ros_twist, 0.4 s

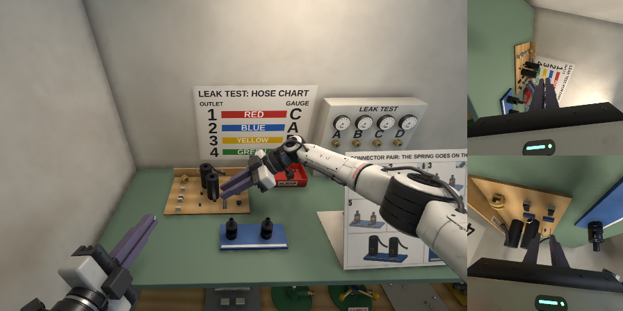R 657 -111 72, 18 77 -61, -98 20 -4, 24. L 505 89 164, 89 -43 -11, 25 27 93, 4. Base. Camera 156 -21 557, 80 -19 -56, -23 -97 0

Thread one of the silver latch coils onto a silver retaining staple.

right_twist: {linear: {x: -0.013, y: 0.013, z: 0.109}, angular: {x: -0.23, y: -0.51, z: 0.23}}
right_gripper: {position: 0.018}
left_twist: {linear: {x: 0.000, y: 0.000, z: 0.000}, angular: {x: 0.00, y: 0.00, z: 0.00}}
left_gripper: {position: 0.006}
cmd_vel: {linear: {x: 0.000, y: 0.000}, angular: {z: 0.000}}
